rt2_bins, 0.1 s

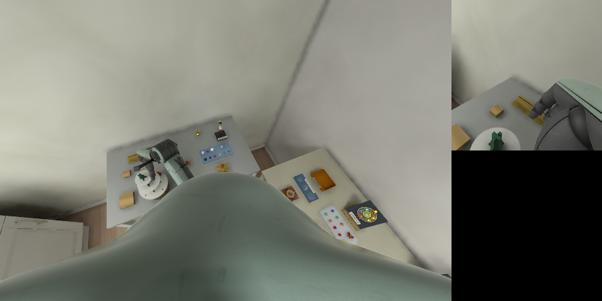R 385 380 1041, -28 31 -91, 76 65 -1, 71, tips 19 -5 149, 19 117 150, 8 52 89, -13 49 80. Base. Camera 96 0 1718, 49 0 -87, -1 -100 0

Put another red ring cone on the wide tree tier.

0 129 127 128 125 125 128 101 128 129 128 128 127 128 128 128 128 128 128 128 128 128 128
